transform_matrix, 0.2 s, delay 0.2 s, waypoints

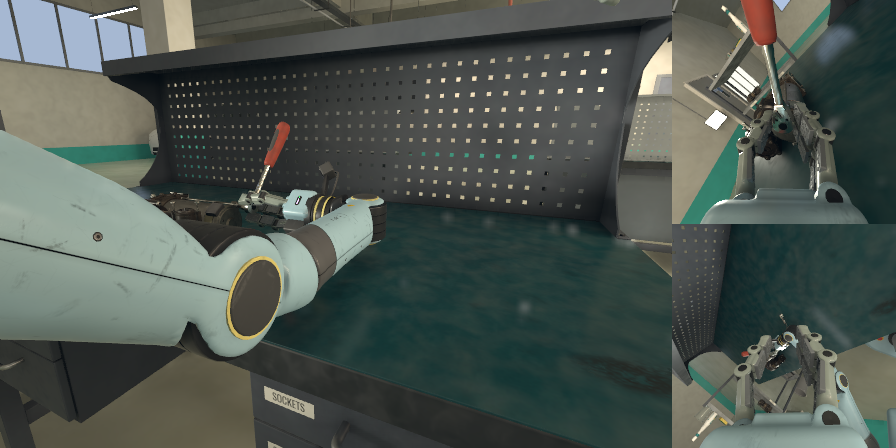R 700 -25 371, 28 40 -87, -69 -55 -47, 34. L 656 457 75, -1 100 0, 67 0 -74, 26. Head 26 16. Camera 166 41 214, 87 42 -27, 44 -90 0
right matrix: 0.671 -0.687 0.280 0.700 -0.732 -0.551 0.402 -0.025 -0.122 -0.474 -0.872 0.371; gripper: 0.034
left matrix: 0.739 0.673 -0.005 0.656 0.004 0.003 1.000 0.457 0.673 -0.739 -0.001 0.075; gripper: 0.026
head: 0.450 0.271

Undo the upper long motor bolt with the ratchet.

right matrix: 0.670 -0.690 0.272 0.700 -0.730 -0.547 0.409 -0.025 -0.134 -0.473 -0.871 0.370
left matrix: -0.076 0.997 0.002 0.658 0.007 -0.001 1.000 0.457 0.997 0.076 -0.007 0.073; gripper: 0.017
